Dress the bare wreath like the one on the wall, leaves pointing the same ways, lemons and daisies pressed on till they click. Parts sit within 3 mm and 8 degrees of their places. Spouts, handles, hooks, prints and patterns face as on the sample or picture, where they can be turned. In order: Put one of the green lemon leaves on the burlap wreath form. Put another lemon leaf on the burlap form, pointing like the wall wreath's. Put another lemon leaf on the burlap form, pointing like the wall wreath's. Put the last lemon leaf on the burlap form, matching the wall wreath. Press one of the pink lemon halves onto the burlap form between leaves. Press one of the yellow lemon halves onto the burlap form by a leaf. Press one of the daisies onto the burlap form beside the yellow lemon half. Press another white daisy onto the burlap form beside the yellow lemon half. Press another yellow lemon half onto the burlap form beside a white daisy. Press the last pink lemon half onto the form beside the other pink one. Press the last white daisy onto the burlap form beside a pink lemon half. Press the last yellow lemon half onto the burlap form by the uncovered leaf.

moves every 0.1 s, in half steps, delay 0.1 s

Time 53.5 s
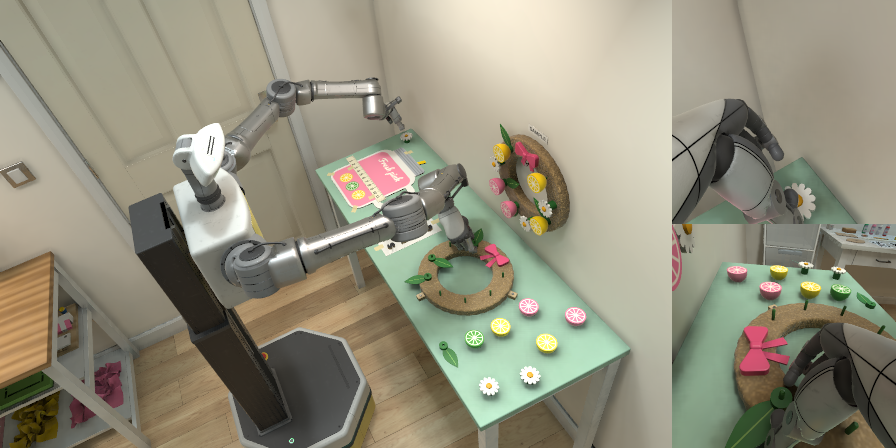C544 R540817524543590505498506400018t516527622i517576624m507547576r489544568e490732478 L499802680546588507515500401021t515476622i517423623m507453580r489457571e398726640

R498486496500502500500m500500502r500500502
R495466493500506500500m500500501
R487452474499514502500m500500501r500500501
R476446446498520503500
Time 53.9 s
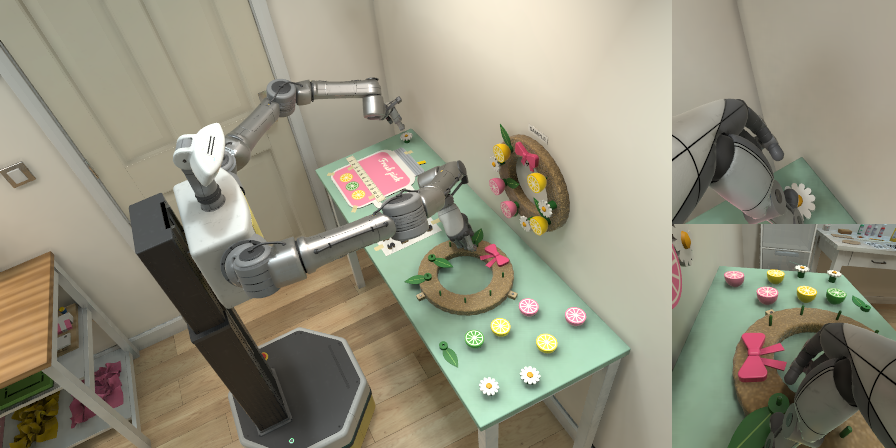C544 R540813523544590503495506400021t515525622i517577623m507547579r489543571e490730478 L499803680546588507515500401021t515476622i517423623m507453580r489457571e398726640

R464454423497524505500
R457466407497526505500
R453480398497526505500
R452492395497526505500e511488423
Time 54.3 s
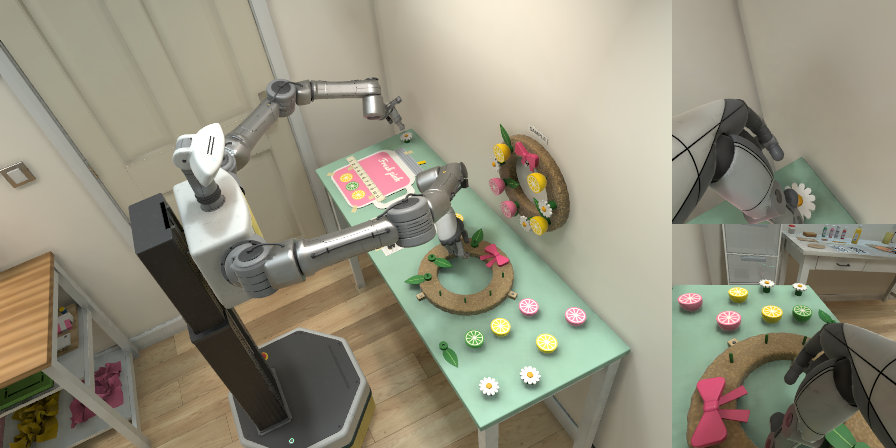C544 R532804506541591495478505403021t515525622i517577623m507547580r489543571e494722465 L499802680546588507515500401021t515476622i517423623m507453580r489457571e398726640

R452498395499526506500e506478434
R452502395498526508500e503482432
R452504395498526508500e501496424
R452510395498526508500e497504417
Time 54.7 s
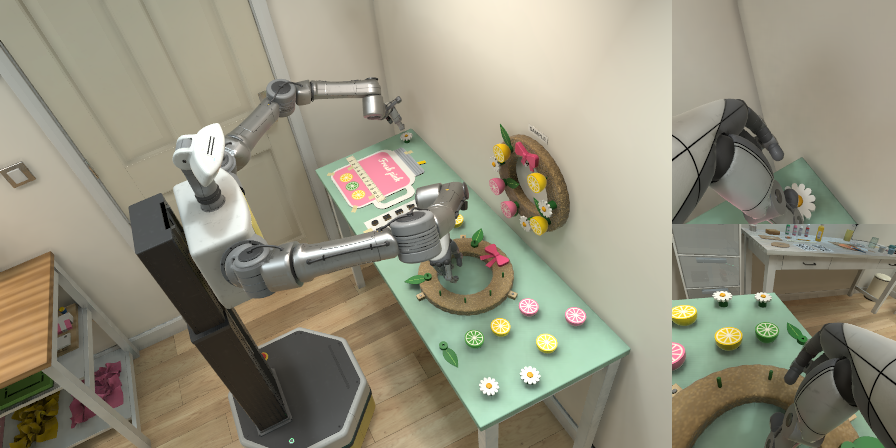C544 R521804484536592487461502408021t515525622i517577623m507547580r489543571e495717448 L499802680546588507515500401021t515476622i517423623m507453580r489457571e398726640

R452512395499526506500e494504420
R454516397499526506500
R452522395499528506500
R453526398499526506500
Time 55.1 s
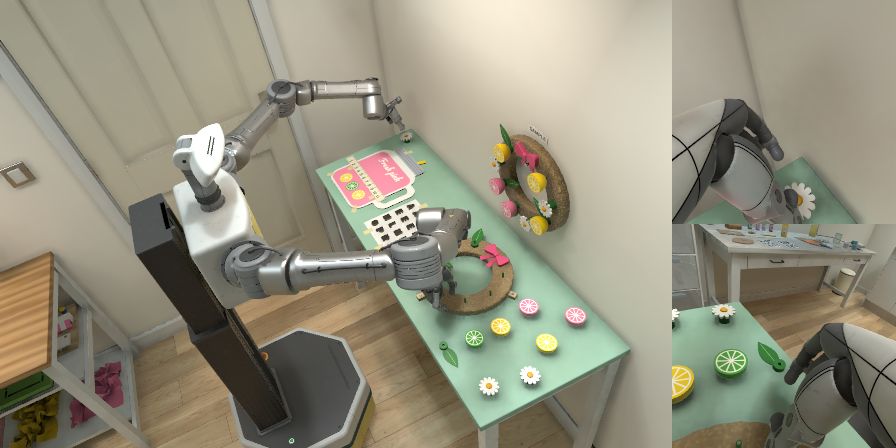C544 R511807462530593480444500417021t515525622i517577623m507547580r489543571e494717429 L499802680546588507515500401021t515476622i517423623m507453580r489457571e399726640

R459532408499526506500
R467540425499526506500
R477542449500522504500
R487536474500516504500
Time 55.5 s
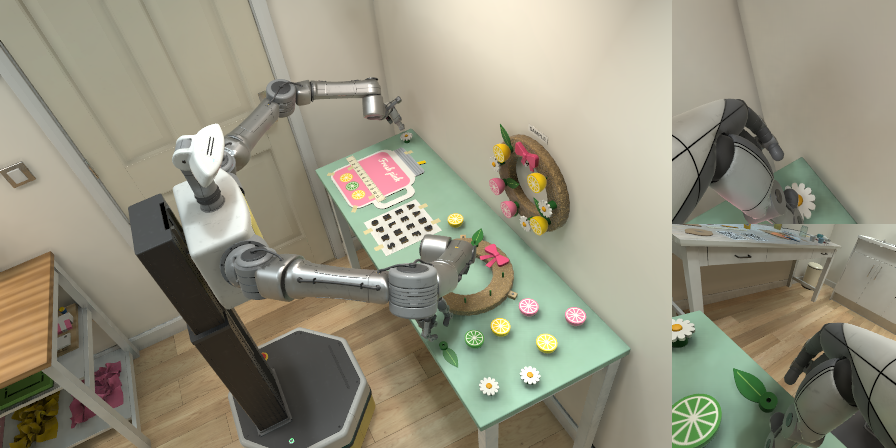C544 R503815444522594475429498429021t515525622i517577623m507547580r489543571e490720413 L499802680546588507515500401021t515476622i517423623m507453580r489457571e399726640

R494522490501510503500
hold
R498500499500500500500
hold
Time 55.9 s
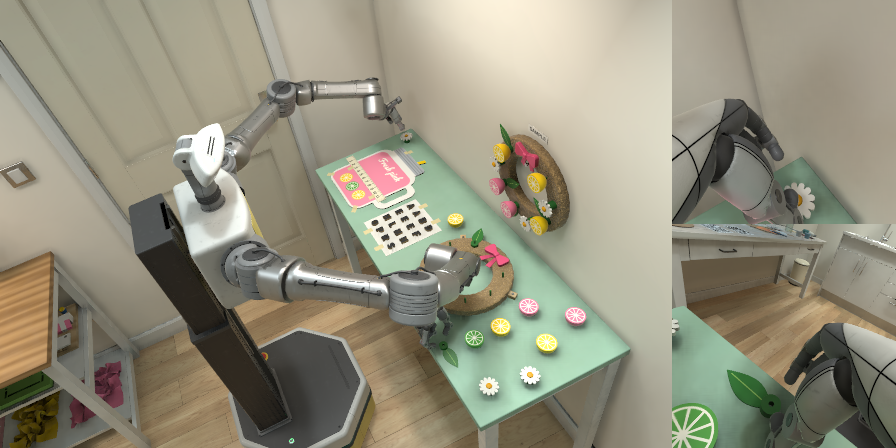C544 R502819442519595474425497434021t515525622i517577623m507547580r489543571e489724411 L499802680546588507515500401021t515476622i517423623m507453580r489457571e399726640

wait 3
R499500502
hold
hold
R498500499
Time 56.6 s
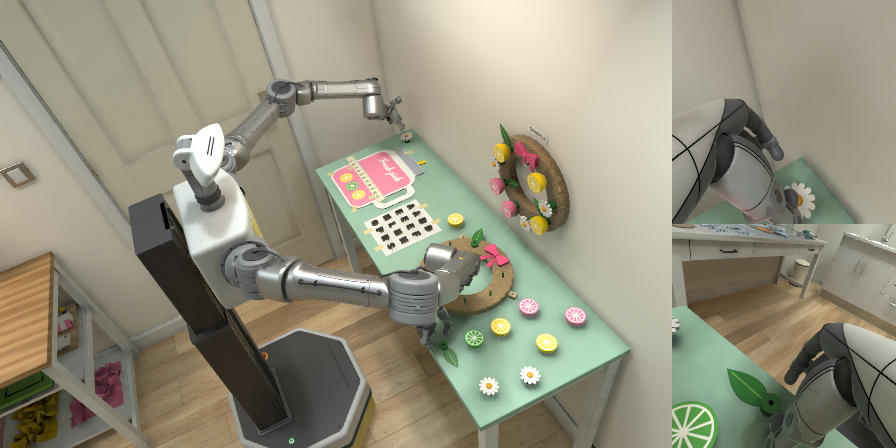C544 R502819442519595474425496433021t515525622i517577623m507547580r489543571e489724412 L499802680546588507515500401021t515476622i517423623m507453580r489457571e399726640

R500506496
R501514494
R502520492
R505520491t500501500i500498500
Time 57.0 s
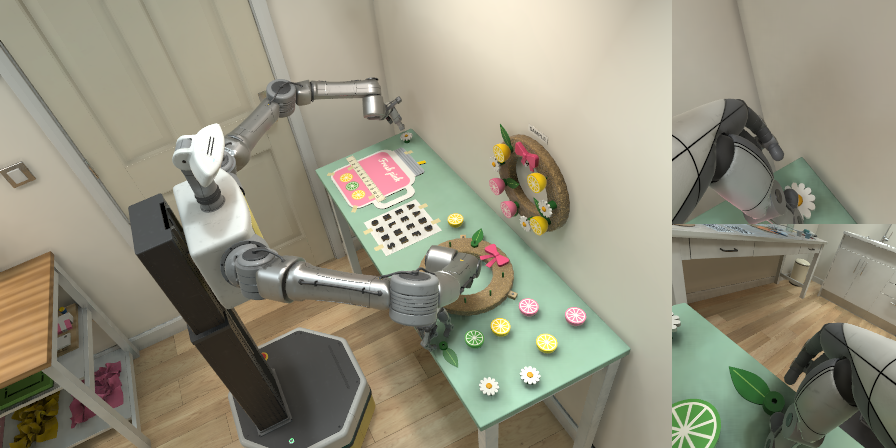C544 R503822442519595474425496433021t515525622i517577623m507547580r489543571e489725412 L499802680546588507515500401021t515476622i517423623m507453580r489457571e399726640

R505516491t501505500i501495500
R501512494t501508500i501492500
Ri501495500
Ri500495500
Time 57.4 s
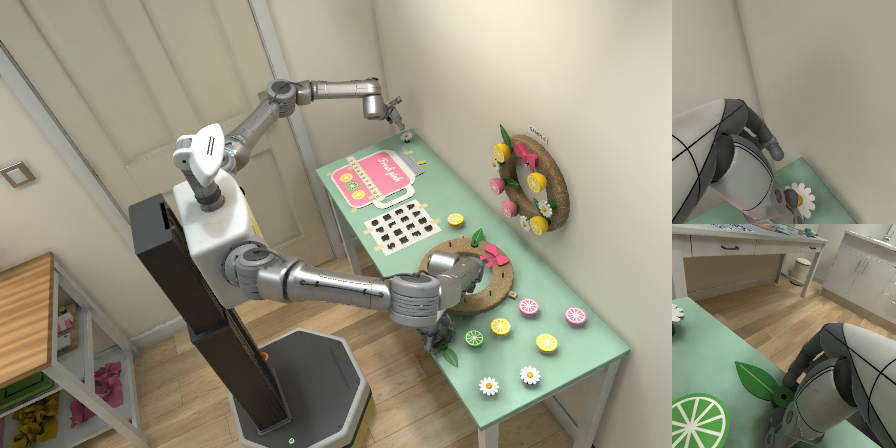C544 R504825441519595474426496433012t516530622i518571623m507547580r489543571e490727412 L499802680546588507515500401021t515476622i517423623m507453580r489457571e399726640

Rt500504500i500495500
Rt500500501i500499500
Rt500502500i500498499m500500499r500500499
Rt500505499i501495498m500500496r500500497
Rt500507498i501493497
R499496497500494500500t500506498m500500497r500500497
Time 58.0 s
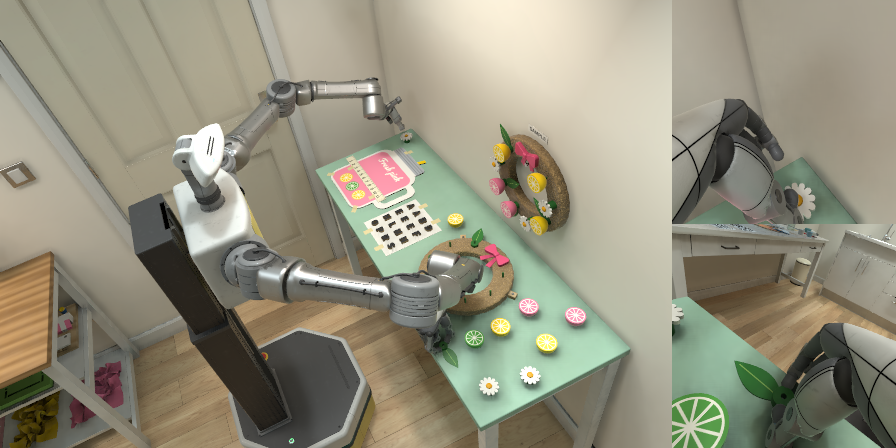C544 R504825441519595474426497433008t517533622i518568623m507547578r489543570e490727412 L499802680546588507515500401021t515476622i517423623m507453580r489457571e399726640

R499492497500486500500t500507499i501493498m500500497r500500497
R498488499500476500500t500506499i501495498m500500497r500500497
R496484500500466500500t500503500i500497499m500500497r500500497
R497480498500462500500i500498499m500500497r500501497
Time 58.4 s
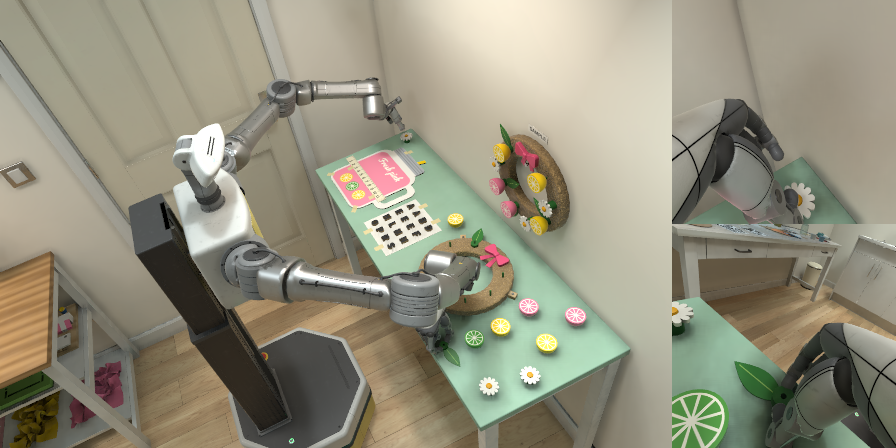C544 R504824440521595476433496426007t517534622i518567623m507548574r489543566e489726412 L499802680546588507515500401021t515476622i517423623m507453580r489457571e399726640

R497478498500462500500t500503499e500474507
R497476498498462499500t500504499i501496499r500502499
R500472500498462499500t500505498i501495498m500501499r500501499
R501470503500462500500t500506499i501494498m500501498r500501499
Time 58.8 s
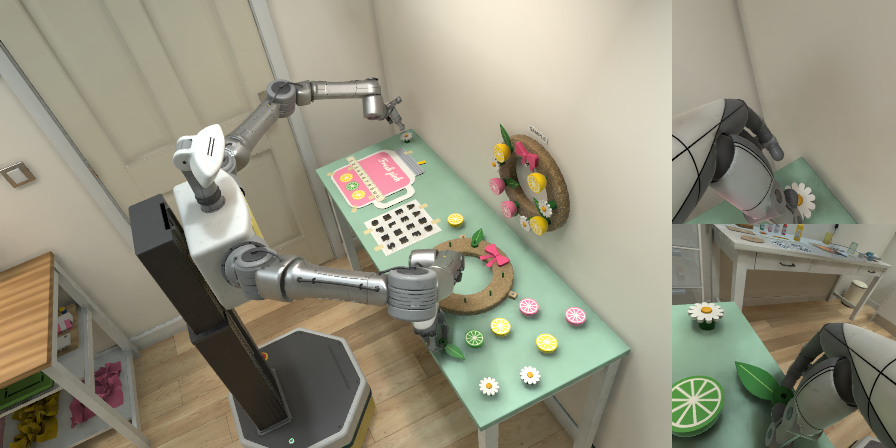C544 R504820440527595483457497410008t517533622i518568623m507548571r489545563e489720412 L499802680546588507515500401021t515476622i517423623m507453580r489457571e398726640

R501470503500462500500t500506498r500501498
R504468505500462500500t500507498i501493497m500500498
R507468509500462500500t500507498
R507472511498462499500t500507498i501492497
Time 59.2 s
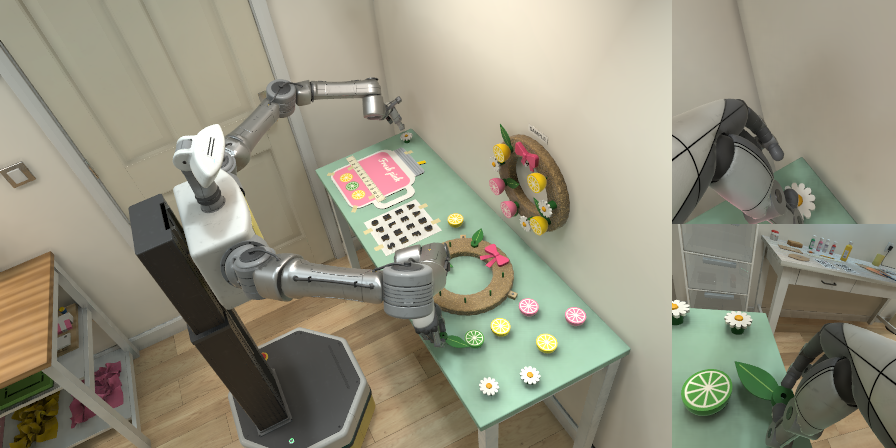C544 R505813442531595492484497401008t517534622i518568623m507548569r489546561e487713409 L499802680546588507515500401021t515476622i517423623m507453580r489457571e398726640

R510474515498462499500t500506498i501493498
R512478519500462500500t500506498i501494498
R515482522500462500500t500505499i501495499
R515486522500462500500t500503500i501497499m500500501r500500501e498480503
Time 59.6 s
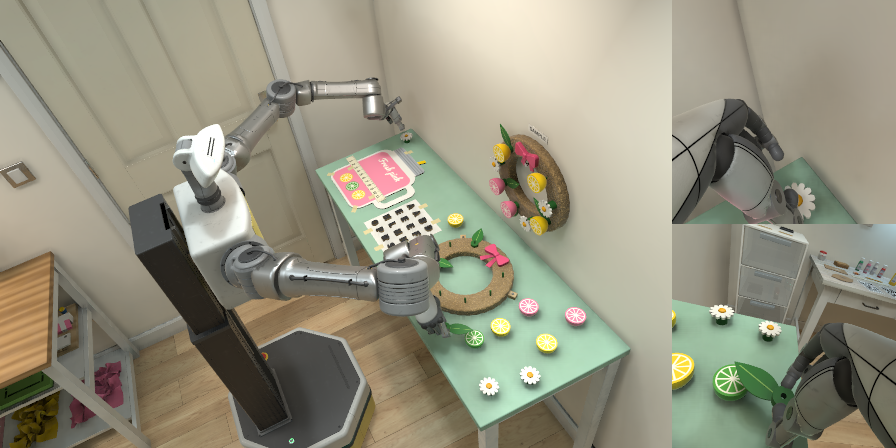C544 R507808446532595501513496401008t517534622i518568623m507548568r489546561e485708407 L499802680546588507515500401021t515476622i517423623m507453580r489457571e399726640

R516488524500462500500m500500502r500499502
R518492525500462500500t500503499m500499503
R519494527501462498500r500499502
R519496527501462498500t500504499
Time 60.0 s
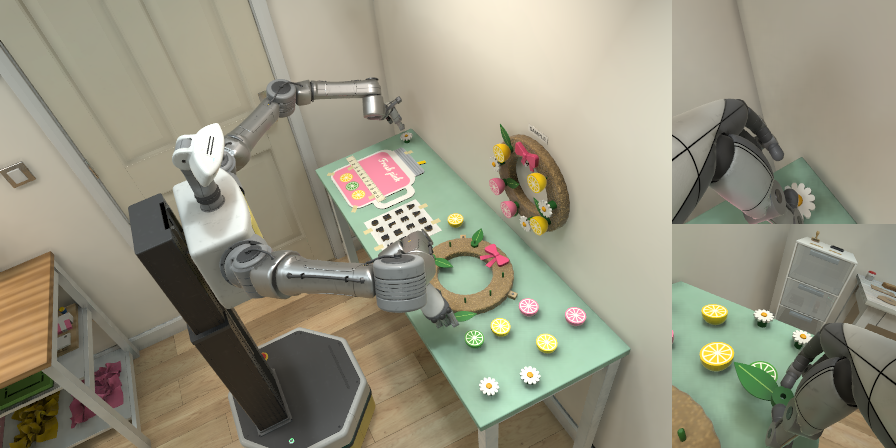C544 R511806451530595509541496409008t517533622i519568624m507548570r489546562e484704407 L499802680546588507515500401021t515476622i517423623m507453580r489457571e399726640

R518498525500462500500t500505499i500495498
R518500525500462500500m500501499r500501499
R518502525501462498500t501506498i501494498m500501498r500501498
R517504526503462499500t500507498i501493498m500501498
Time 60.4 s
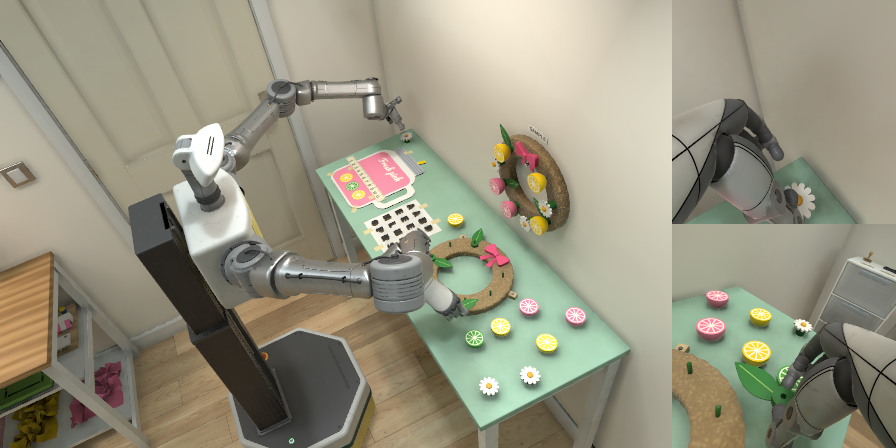C544 R515806458526595517565496424008t517534622i518568624m507548571r489545563e483702405 L499802680546588507515500401021t515476622i517423623m507453580r489457571e399726640

R517504526502462501500t500508498i501492497m500500498r500501498e496492495
R518504525500462500500t500508498
R517504522501462498500t500508498m500500499
R515506518503462499500t500507498
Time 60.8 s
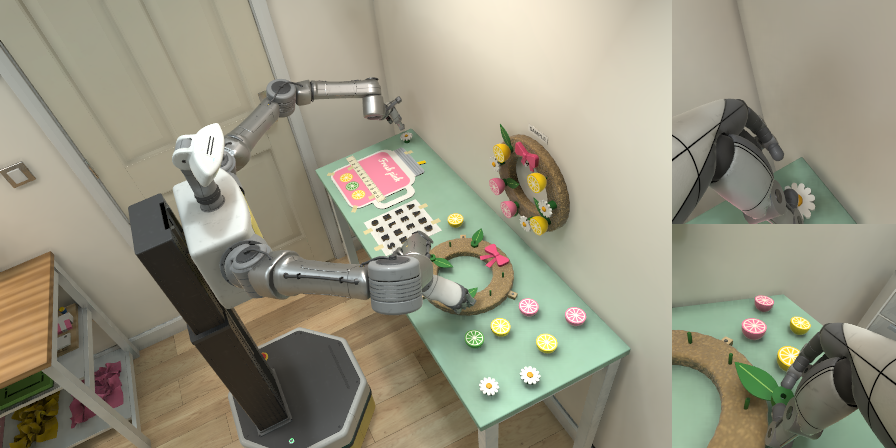C544 R519807464520595524584496446007t517534622i518568624m507548568r489547561e482701404 L499802680546588507515500401021t515476622i517423623m507453580r489457571e399726640

R514506515502462501500
R512506514500462500500
R511506513501462498500
R507506511503462499500e491508481
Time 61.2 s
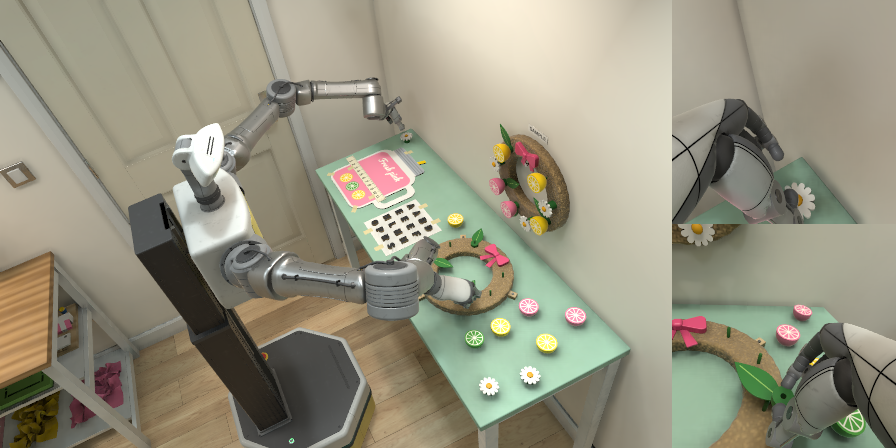C544 R523809468512595529596496472007t517534622i518567624m507548568r489547561e480701400 L499802680546588507515500401021t515476622i517423623m507453580r489457571e399726640

R507506509502462501500e490512478
R507506504500462500500e489516475
R505506503500462500500e492512482
R502506501502470501500
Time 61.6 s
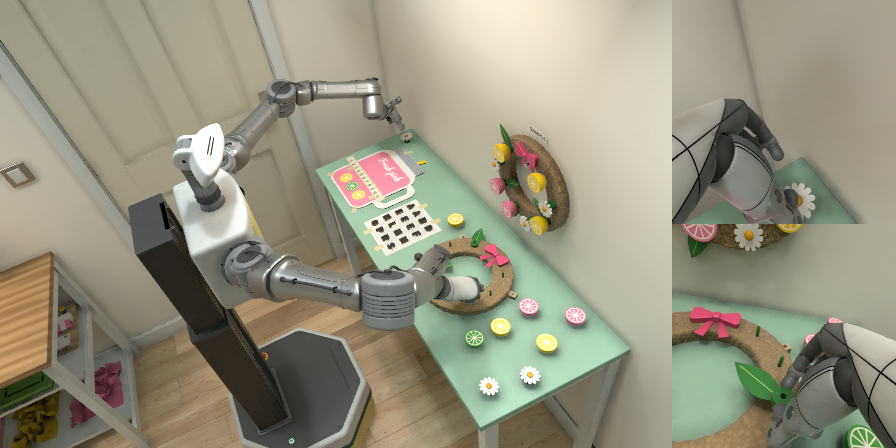C544 R524810471503595531600496501007t517534622i518567624m507548568r489547561e478703396 L499802680546588507515500401021t515476622i517423623m507453580r489457571e399726640

R500502500503480499500
R500500500503490499500t500506498i501494497
Rt500504499i501496499
Rt500503499i501497499m500500502r500499501
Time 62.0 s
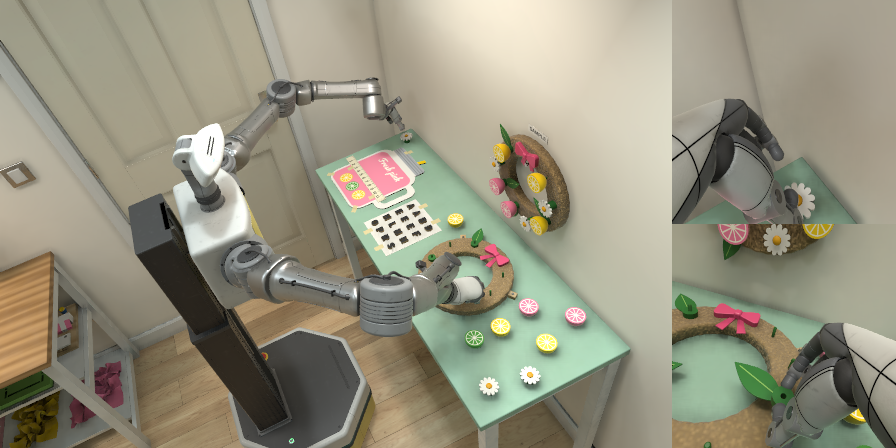C544 R525811471498595532598496518008t517534622i518567624m507548568r489547561e477703394 L499802680546588507515500401021t515476622i517423623m507453580r489457571e399726640

Rt500503499m500499503r500499502
Rt500503499m500499503r500499503
R497500498503500499500t500503499i500497499m500499503r500499503
R495502497505500499500t500503499
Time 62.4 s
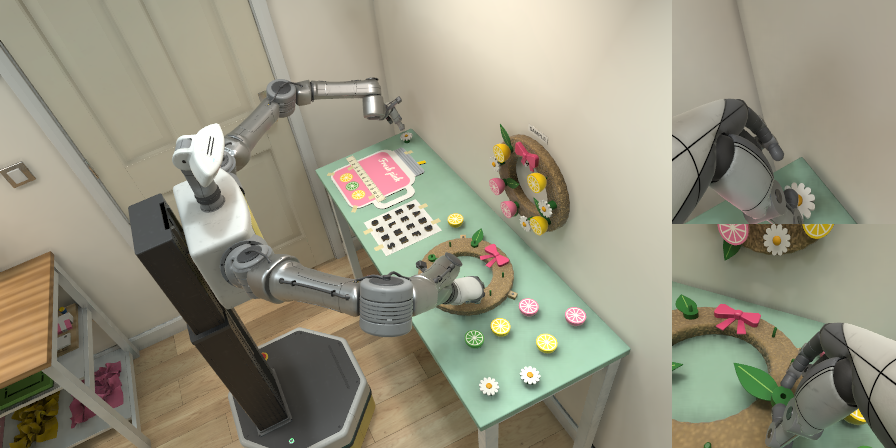C544 R525811471498595532598496517008t517534622i519568624m507548571r489546563e477703394 L499802680546588507515500401021t515476622i517423623m507453580r489457571e399726640

R495504497505500499500e496520486
R497506498504500500500e499522490
R498508499e501520494
R500510500e504518498
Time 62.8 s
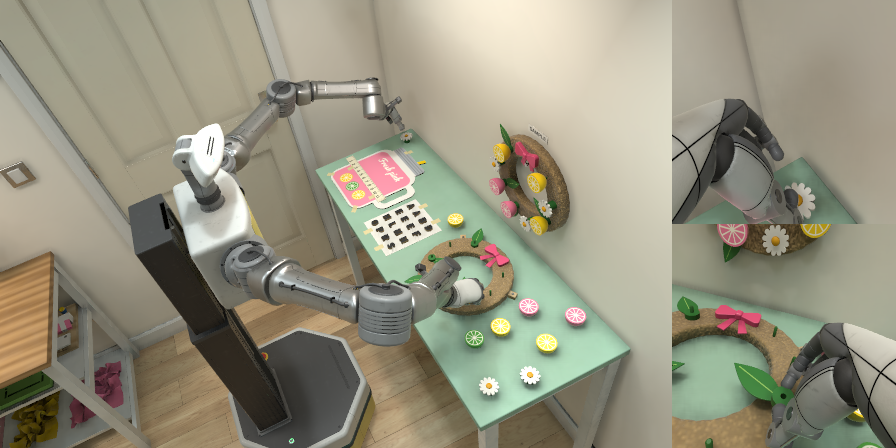C544 R524812471498594535598495517008t517533622i518568624m507547573r489545564e475706391 L499802680546588507515500401021t515476622i517423623m507453580r489457571e399726640

R498512499
R497516501
R497516501m500500501r500500501
R498514499
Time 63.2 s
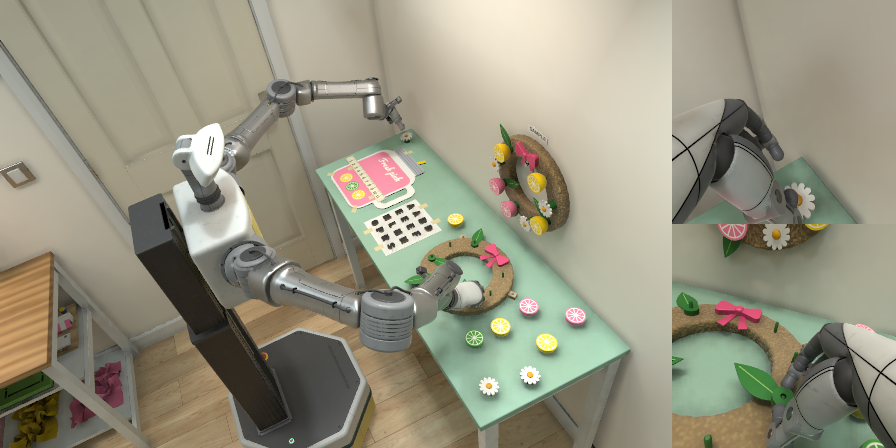C544 R524816471498594535598495518008t517533622i518568624m507547573r489545564e476710390 L499802680546588507515500401021t515476622i517423623m507453580r489457571e399726640

R498510499
R498510499
hold
hold
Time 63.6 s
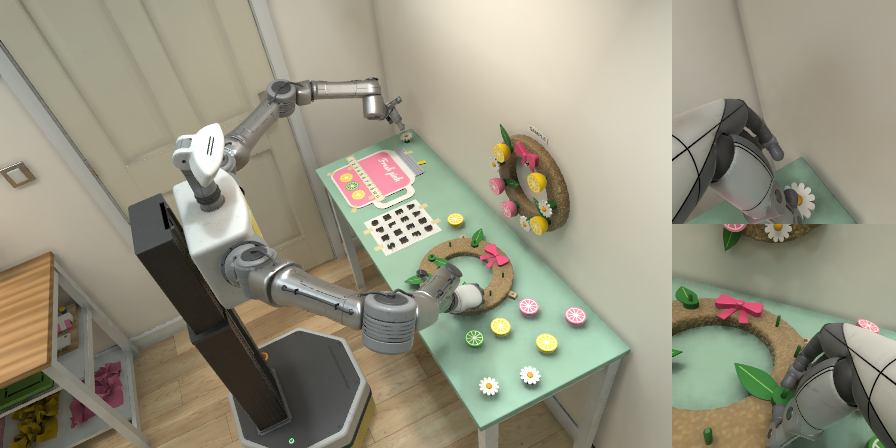C544 R524818471498593536598495517008t517533622i518568624m507547573r489545565e476712390 L499802680546588507515500401021t515476622i517423623m507453580r489457571e399726640

hold
R498500499t500501500i500499500
R498498499t500501500i500500501
Rt500499500i500501500
R498496499
Rt500499500i500501500
Rt500498500i500502500
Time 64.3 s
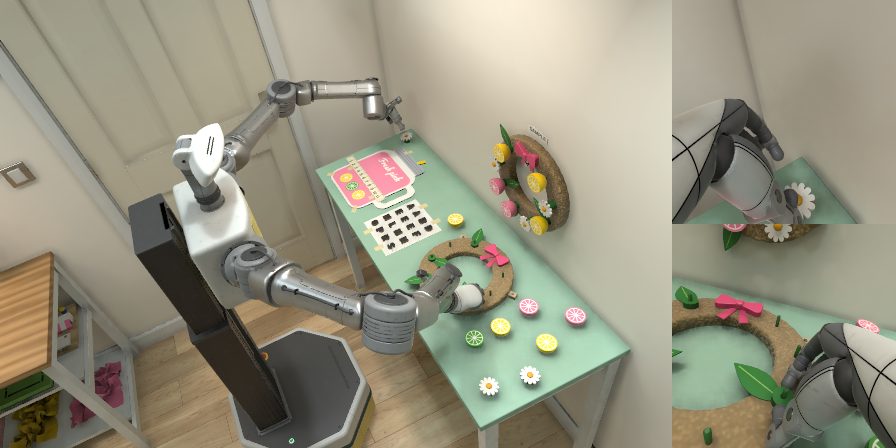C544 R524818471498593535598495517010t517532622i518569624m507547573r489545565e476712390 L499802680546588507515500401021t515476622i517423623m507453580r489457571e399726640

Rt499495500i499505500
Rt499493500i499507499m500500503r500499503
Rt499495500m500500505r500499504
Rm500500505r500499504
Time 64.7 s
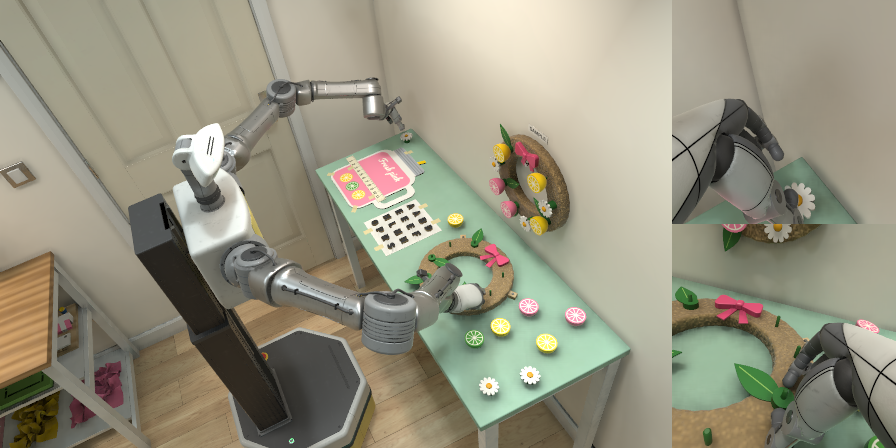C544 R524818471498593535598495517017t516528622i517574624m507547574r489545566e476712390 L499802680546588507515500401021t515476622i517423623m507453580r489457571e399726640

R498490499r500499503
R498474499m500500502
R506458497
R517444494
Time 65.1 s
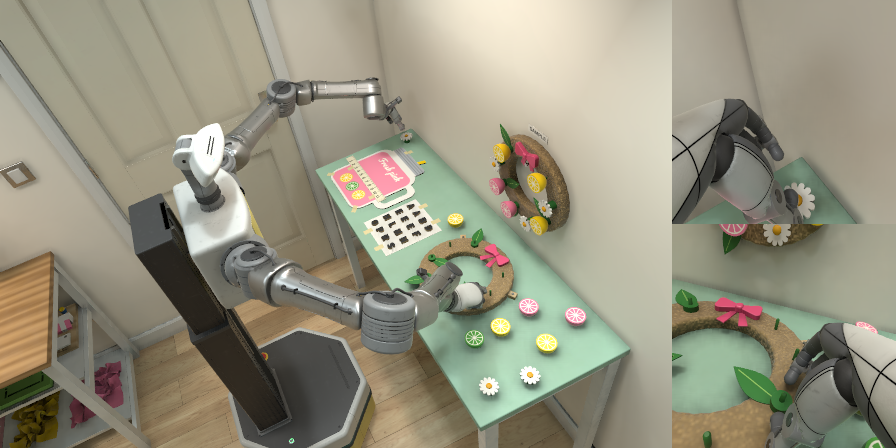C544 R524816471498593535598495517020t516525622i517577623m507547579r489543571e476710390 L499802680546588507515500401021t515476622i517423623m507453580r489457571e399726640

R531444490
R542460488e506454529
R545476487e512464535
R536488491
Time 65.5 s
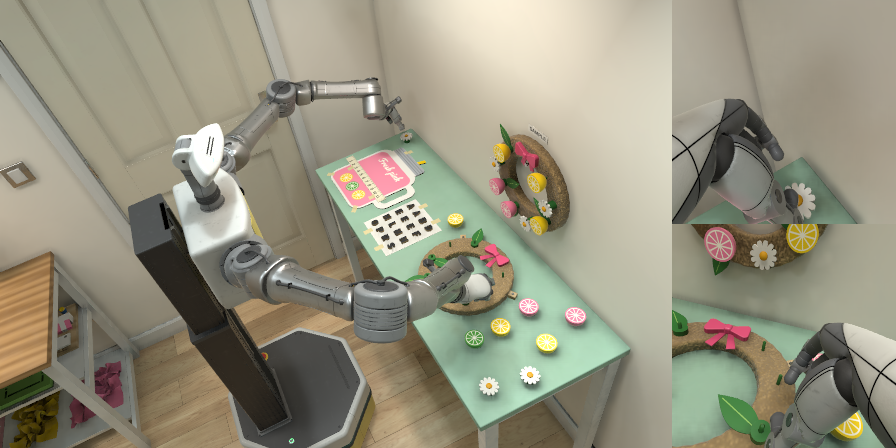C544 R531805469498593536598495517020t516525622i517577623m507547580r489543571e474701392 L499802680546588507515500401021t515476622i517423623m507453580r489457571e399726640

R520494493
hold
R499498497
hold
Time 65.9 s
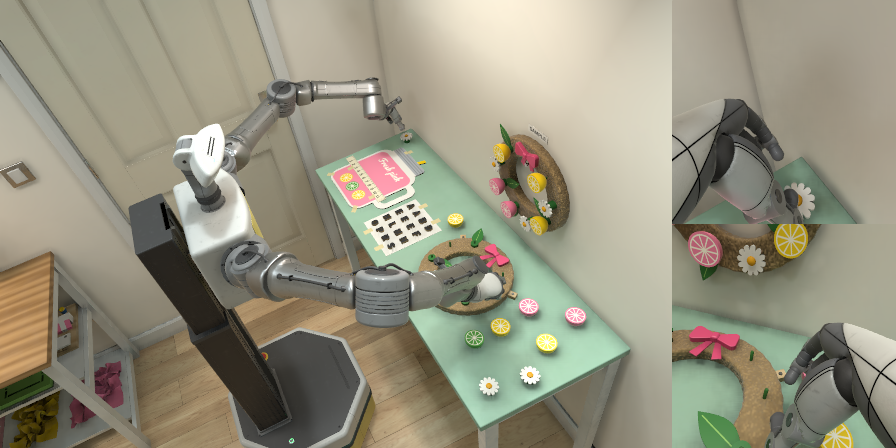C544 R536804467498593536598495518020t516525622i517577623m507547580r489543571e475698395 L499802680546588507515500401021t515476622i517423623m507453580r489457571e399726640

hold
Rt500499501i500501502
R497498501t499494507i499509508
Rt496482512i498522512
Rt494471510i499529508
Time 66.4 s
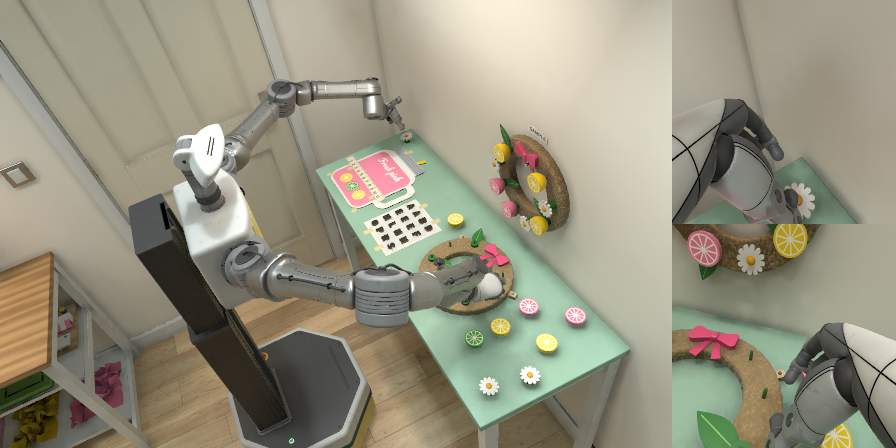C544 R536804467498593535598495517024t515523624i517580627m507547580r489543571e475698395 L499802680546588507515500401021t515476622i517423623m507453580r489457571e399726640

Rt496474504i501523502
hold
Rt499493498
hold
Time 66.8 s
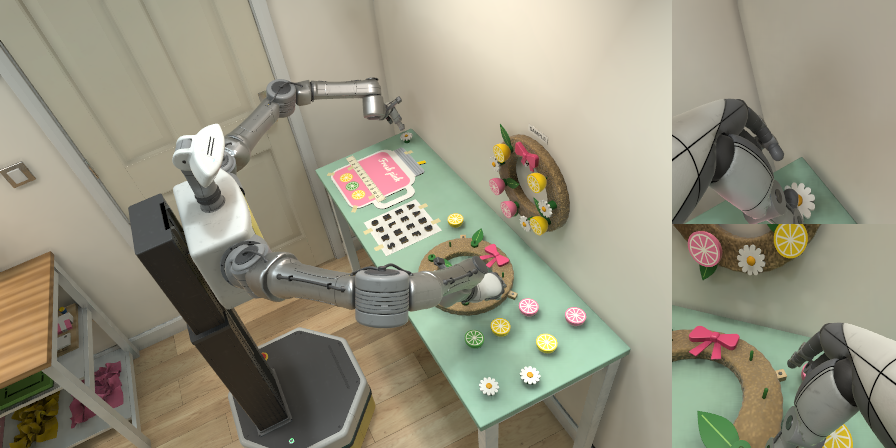C544 R536804467498593535598495517069t509493634i516611635m507547580r489543571e475698395 L499802680546588507515500401021t515476622i517423623m507453580r489457571e399726640

hold
R504494498500504500500t501505501i500497501
R512488495502512501500t501509501i499493501
R524490491502522501500t502511500i500491500
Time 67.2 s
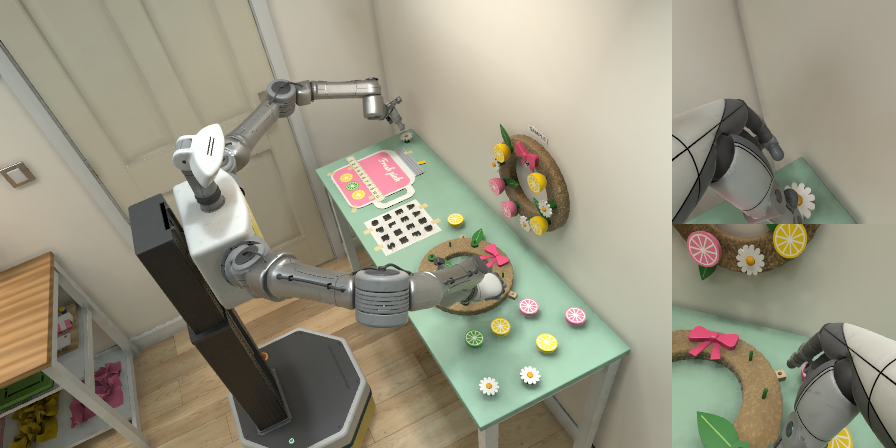C544 R537804467499593535599495516070t509491633i517610635m507547580r489543571e475698395 L499802680546588507515500401021t515476622i517423623m507453580r489457571e399726640

R535498488502530501500t502510500i500490500
R546506485503534502500t502510500i500491499
R554510483504536500500t501505500i500491500
R558512481504536500500t501505500i500496500
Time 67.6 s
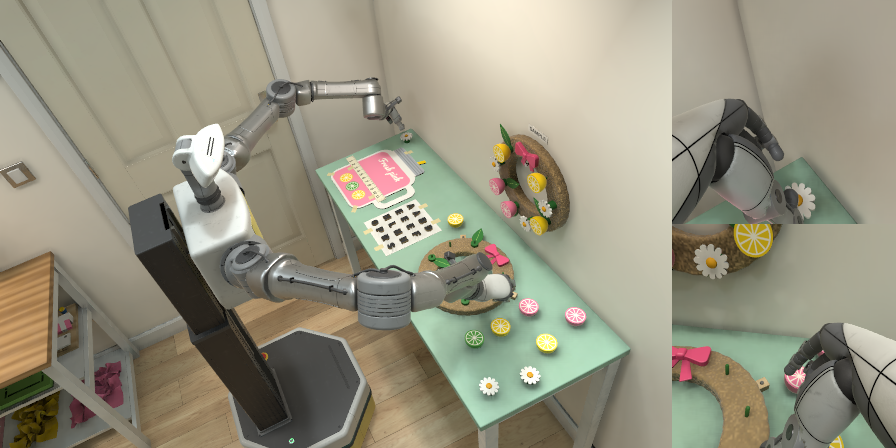C544 R545803465504593537600497496050t511505634i516596636m507547580r489543571e477700396 L499802680546588507515500401021t515476622i517423623m507453580r489457571e399726640

R560514482503534499500t501504500i500497500
R554514483503534499500i500496500m500500499r500500499
R546516485503536499500t500500501i500499500m499500500r500500501e525522536
R538514487504536500500t500501500i500499500r500500501e524520537
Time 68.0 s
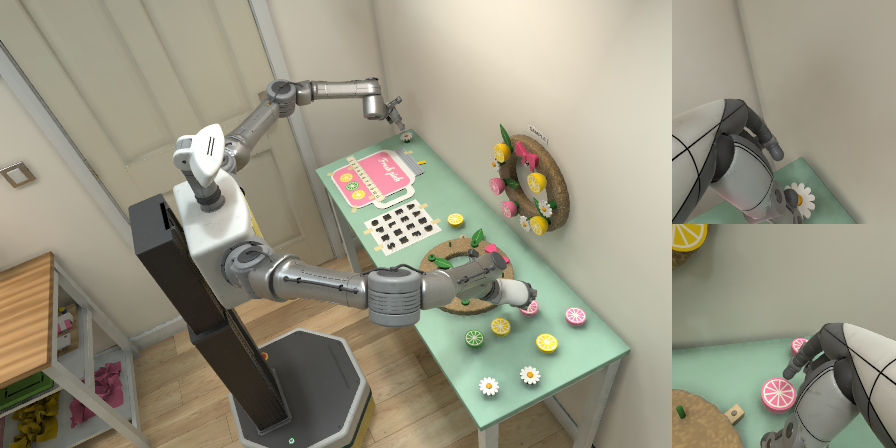C544 R558807461513592537596498470041t512511634i516590636m507547580r489543571e481705400 L499802680546588507515500401021t515476622i517423623m507453580r489457571e399726640

R527514490503534499500t500503500i500497500m500500499r500501499
R515514495501526498500t500500499i500501500m500500501r500501500
R506512497501518498500t500499500i500499500m501500500
R501506498500510500500t500499500i500502500m500500501r500500501
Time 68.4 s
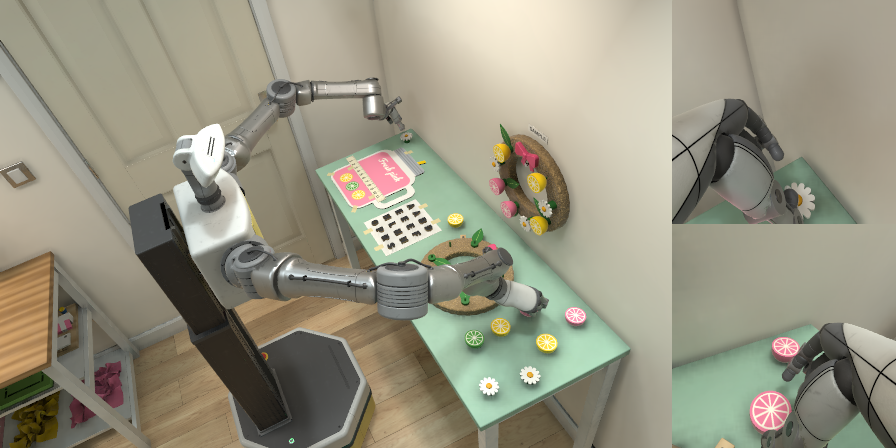C544 R565810459522591535586499448039t512512634i516588636m506547579r489544570e485709406 L499802680546588507515500401021t515476622i517423623m507453580r489457571e399726640

hold
hold
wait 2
R499506502
R500516504
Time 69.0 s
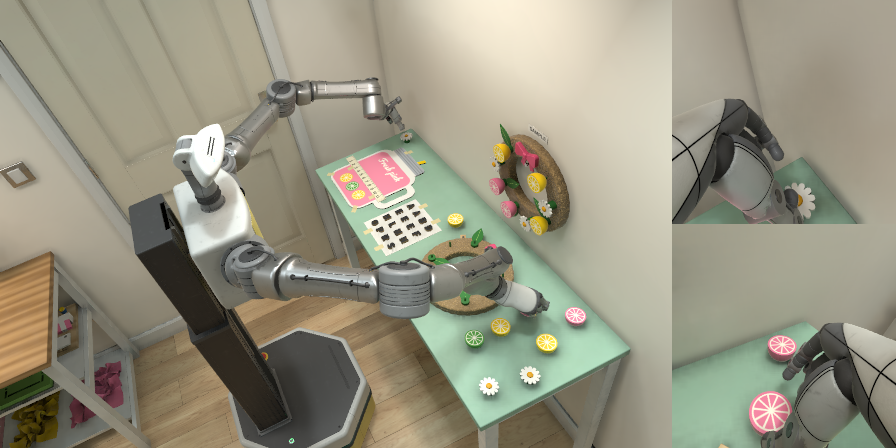C544 R565811458523591534583500445041t512511634i516590636m506547580r489544571e486710407 L499802680546588507515500401021t515476622i517423623m507453580r489457571e398726640

R500522507
R500524507502500501500i500499500
R501518505t501503500i500495500
R501512503t501507500i500492500
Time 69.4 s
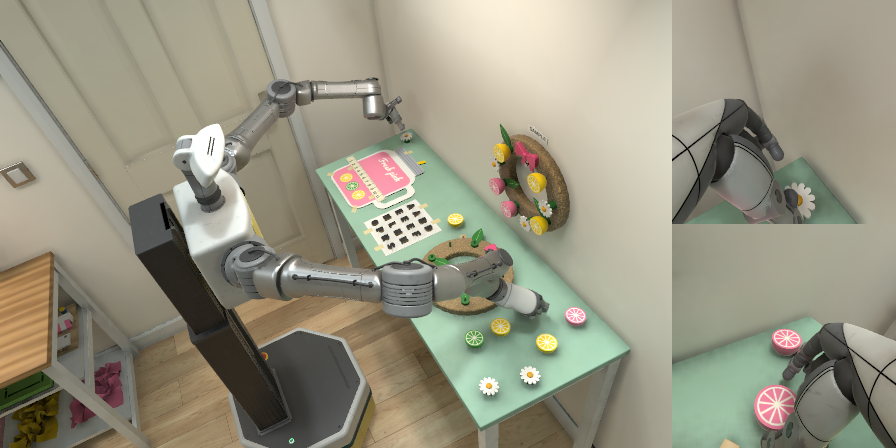C544 R566816460523591535583500445041t512511634i516590636m506547580r489544571e487713409 L499802680546588507515500401021t515476622i517423623m507453580r489457571e399726640

Rt502510500i500490500
Rt501509500i500489500
Rt501503500i500498500
R498498499t500502500i501493499m500500499r500500499
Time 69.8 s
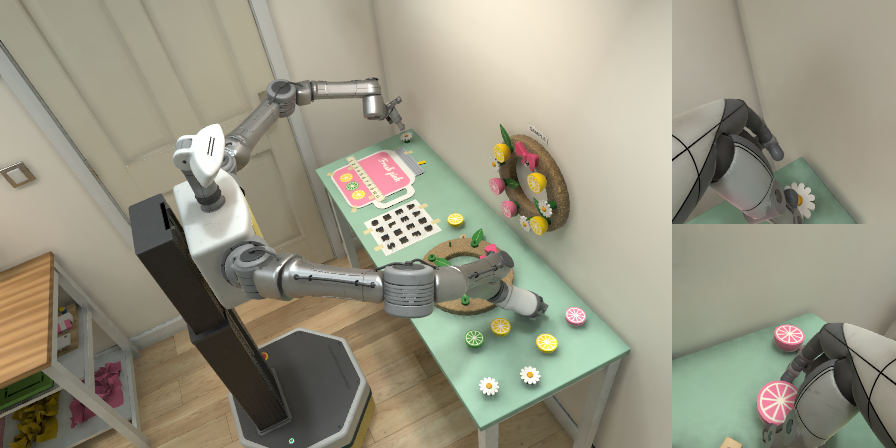C544 R566818460523591535583500445029t513518634i516581636m506547580r489544571e488714410 L499802680546588507515500401021t515476622i517423623m507453580r489457571e398726640

Rt500510498i501487497m500500497r500500497
Rt501516497i502481496m500500496
R497494501t501517497i502483496r500500497
R495478501t501520497i502481496m500500497r500500497
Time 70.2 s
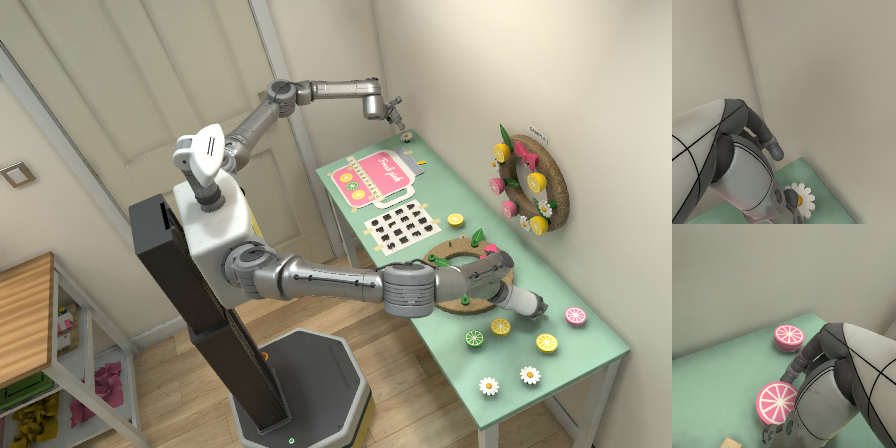C544 R566818460523591535583500445029t513518634i516579635m507547577r489544569e488715410 L499802680546588507515500401021t515476622i517423623m507453580r489457571e398726640

R490460506t502520497m500500497r500500497
R471446522500498500500t502520497m500500497r500500497
R450440542500496500500t501520497m500500497r500501497
R432450560t501520496m500500497r500501497e499468513
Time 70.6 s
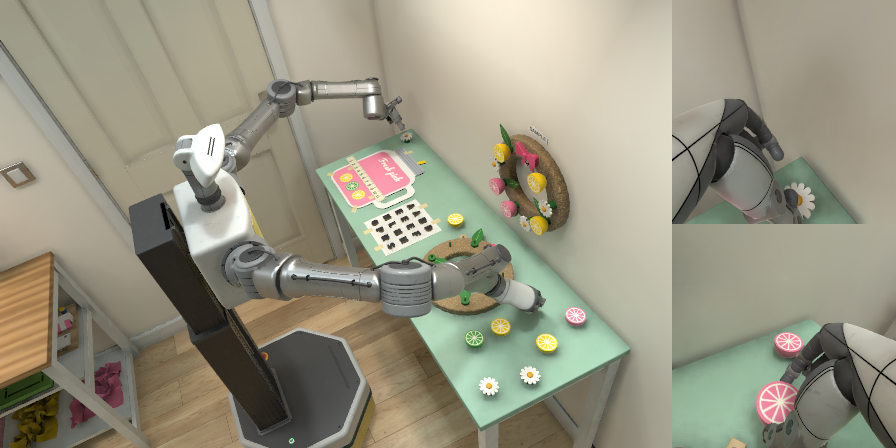C544 R563810463523591535584500445028t513518634i516579635m507547574r489544565e486710408 L499802680546588507515500401021t515476622i517423623m507453580r489457571e398726640

R422464570500496500500t501519496m500500497r500501497e503470523
R417478574t501519496m500500497
R417486574500496500500t501519496m500501498r499501498
R414490575t501519497i502480496m500501498
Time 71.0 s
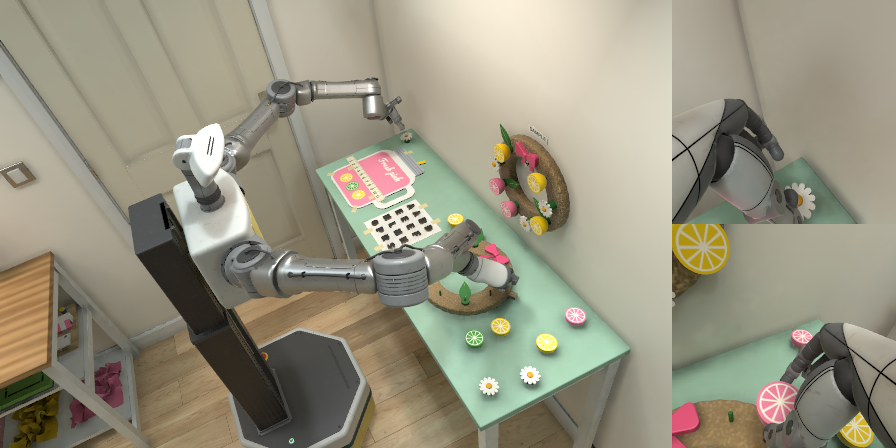C544 R548802477523591536585500447028t513518634i516579635m507547570r489545561e486703410 L499802680546588507515500401021t515476622i517423623m507453580r489457571e399726640

R414492575499496502500t501519497m500501499r500501499
R414496575499496502500t501519497e520498565
R414500575500496500500t501520496e520502572
R416502576500496500500t501520496e520508577
